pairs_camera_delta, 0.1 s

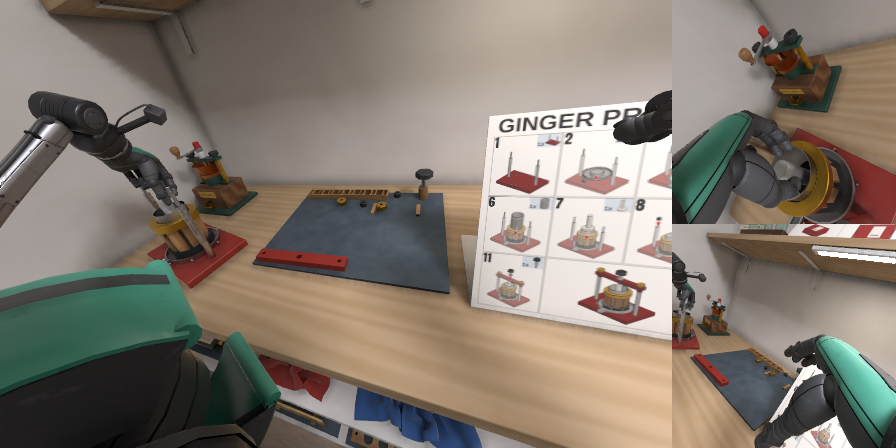R 204 -9 116, -35 44 83, -22 -90 38, 96, tips 15 -12 123, 21 106 124, 4 106 125, -13 107 122, -28 104 102. L -405 -68 541, 17 80 58, 43 47 -77, 32, tips 15 -23 125, 24 -70 125, 6 -70 125, -10 -40 66, -21 -39 59. Base. Head 46 26. Camera 366, -17 -80 -57

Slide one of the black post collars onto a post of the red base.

R: position x=+0 y=+0 z=+0 | L: position x=+39 y=-16 z=+5 rotation rx=+0.5 ry=+2.4 rz=+1.7 grip=-1 thumb thumb_x=+0 thumb_y=+0 thumb_z=+0 index index_x=+0 index_y=+0 index_z=+0 middle middle_x=+0 middle_y=+1 middle_z=+0 ring ring_x=+0 ring_y=+0 ring_z=+0 little little_x=+0 little_y=+0 little_z=+0 | base forward=+0 left=+0 turn_left=+0.0 | head pan=-0.1 tilt=-0.1
